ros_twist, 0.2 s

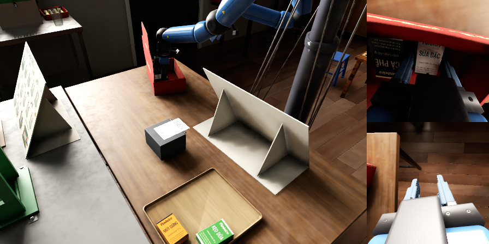R 398 -216 157, 49 -19 -85, -36 -93 0, 40. L 593 96 22, 7 5 -100, 60 -80 0, 59. Base. Camera 21 1166 676, 30 -72 -63, -92 -39 0

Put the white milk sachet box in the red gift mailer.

right_twist: {linear: {x: 0.000, y: 0.000, z: 0.000}, angular: {x: 0.00, y: 0.00, z: 0.00}}
right_gripper: {position: 0.040}
left_twist: {linear: {x: 0.000, y: 0.000, z: 0.000}, angular: {x: 0.00, y: 0.00, z: 0.00}}
left_gripper: {position: 0.063}
cmd_vel: {linear: {x: 0.000, y: 0.000}, angular: {z: 0.00}}
